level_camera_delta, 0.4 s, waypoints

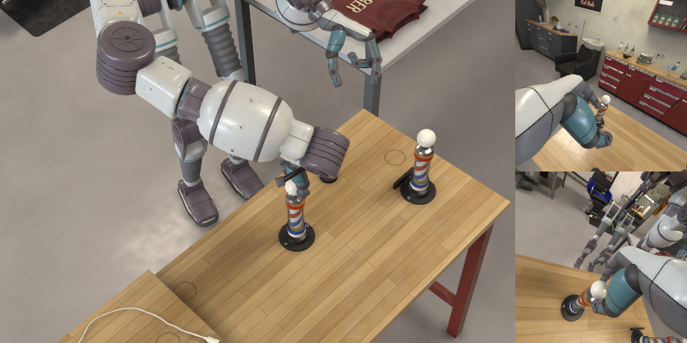R 1 1356 1089, 2 100 2, -39 -1 92, 25, tips 21 26 153, 22 88 155, 8 54 93. L 152 1252 1316, 1 71 -71, -100 0 -1, 39, tips 21 -17 153, 21 -99 155, 9 -54 92. Base. Camera 1565, -5 77 64, 100 6 0

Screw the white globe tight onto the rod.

R500500498498497501497t500504500i501494499m500500499 L500500500500500500501t500500500i500500500m500500499 B500500500
